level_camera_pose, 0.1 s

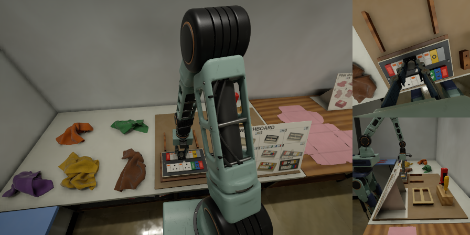R 30 682 373, 0 100 0, 100 0 4, 31. Base. Camera 780, 0 73 69, 100 0 0
R508670343500600500600500504031 B500500500

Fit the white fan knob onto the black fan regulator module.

R508670343500600500600500504037
